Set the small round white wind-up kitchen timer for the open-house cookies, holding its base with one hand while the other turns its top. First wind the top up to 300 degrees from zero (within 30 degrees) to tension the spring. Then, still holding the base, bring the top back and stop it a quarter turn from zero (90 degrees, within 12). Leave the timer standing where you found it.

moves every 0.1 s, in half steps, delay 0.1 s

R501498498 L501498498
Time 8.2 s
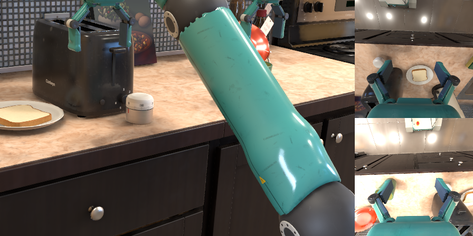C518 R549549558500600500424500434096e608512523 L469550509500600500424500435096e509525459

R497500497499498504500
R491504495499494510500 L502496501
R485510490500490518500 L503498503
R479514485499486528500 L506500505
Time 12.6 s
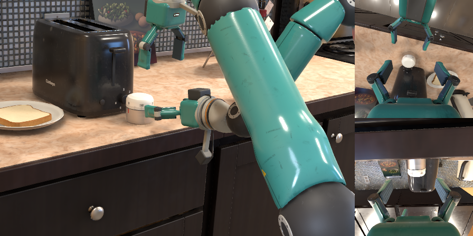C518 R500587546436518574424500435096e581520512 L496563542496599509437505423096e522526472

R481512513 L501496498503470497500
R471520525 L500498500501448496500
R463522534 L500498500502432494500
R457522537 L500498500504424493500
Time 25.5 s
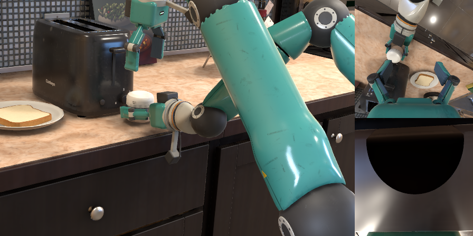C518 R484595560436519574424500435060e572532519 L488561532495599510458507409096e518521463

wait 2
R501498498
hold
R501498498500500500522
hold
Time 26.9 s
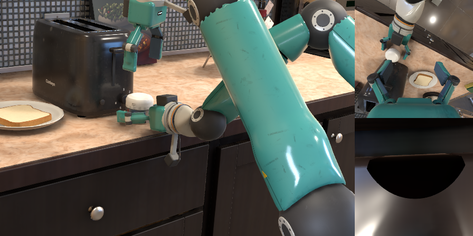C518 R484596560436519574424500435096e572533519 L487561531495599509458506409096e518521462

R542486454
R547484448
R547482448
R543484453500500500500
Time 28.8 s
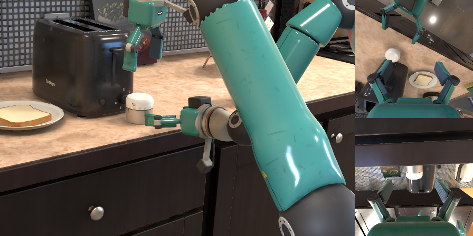C518 R500591542436519574424500435096e579522509 L487561531495599509458506409096e518521462

done
